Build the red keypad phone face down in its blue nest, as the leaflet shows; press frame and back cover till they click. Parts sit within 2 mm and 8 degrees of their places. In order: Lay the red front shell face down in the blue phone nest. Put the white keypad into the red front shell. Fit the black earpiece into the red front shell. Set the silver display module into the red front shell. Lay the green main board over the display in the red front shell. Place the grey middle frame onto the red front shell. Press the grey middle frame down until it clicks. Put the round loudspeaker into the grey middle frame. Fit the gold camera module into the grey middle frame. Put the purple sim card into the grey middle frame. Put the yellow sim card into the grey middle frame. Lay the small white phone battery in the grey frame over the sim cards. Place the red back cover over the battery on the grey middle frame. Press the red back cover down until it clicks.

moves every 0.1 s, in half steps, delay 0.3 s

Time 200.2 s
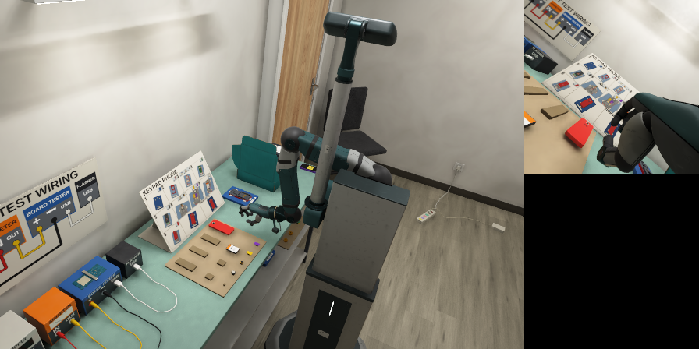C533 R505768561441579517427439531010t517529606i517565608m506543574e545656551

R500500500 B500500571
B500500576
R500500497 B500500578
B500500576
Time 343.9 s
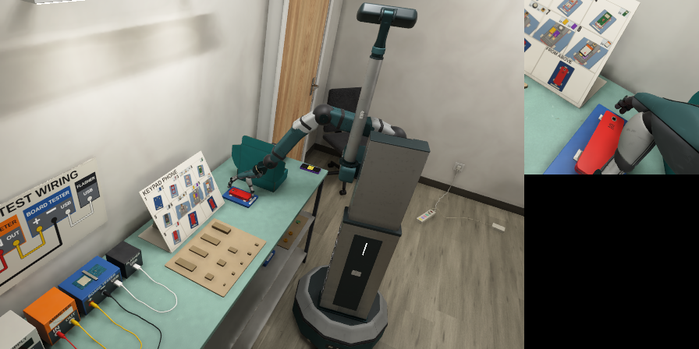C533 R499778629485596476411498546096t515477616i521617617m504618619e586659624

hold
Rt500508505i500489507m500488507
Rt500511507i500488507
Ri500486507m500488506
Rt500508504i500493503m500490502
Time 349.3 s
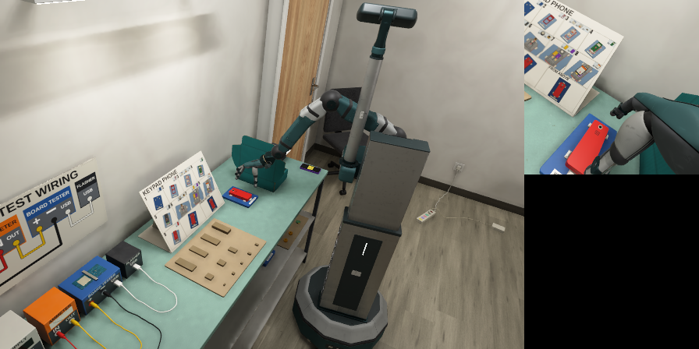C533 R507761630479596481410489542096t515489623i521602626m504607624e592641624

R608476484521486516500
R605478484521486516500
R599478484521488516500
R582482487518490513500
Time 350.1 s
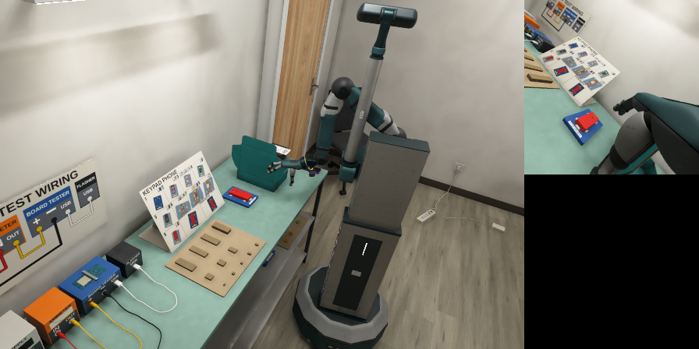C533 R549751626459591503410459516096t515480619i521612621m504614621e601626622

R504500499
hold
hold
hold
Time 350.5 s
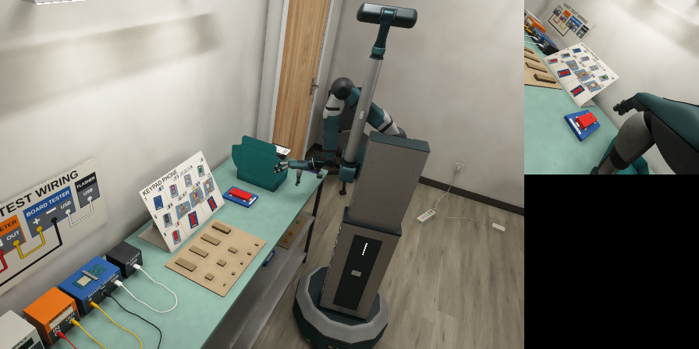C533 R555749625456589506412455513096t515480619i521612621m504614621e600627622

hold
hold
hold
hold
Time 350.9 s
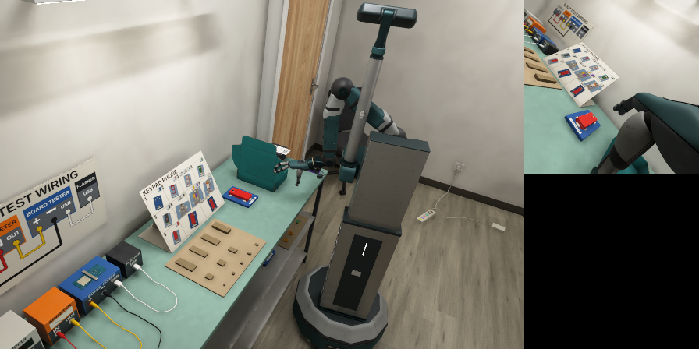C533 R555749625456589506411455513096t515480619i521612621m504614621e600627622

hold
hold
hold
hold
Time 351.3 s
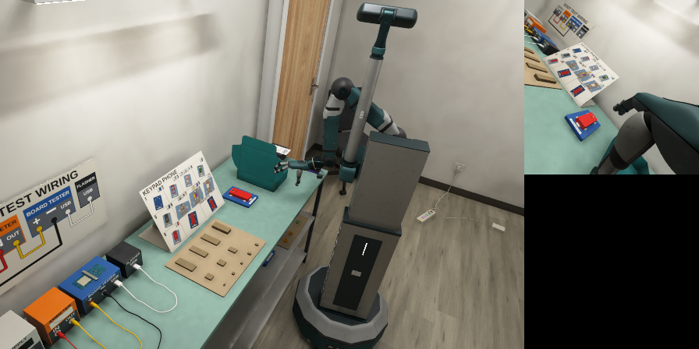C533 R555749625456589506411455513096t515480619i521612621m504614621e600627622

done
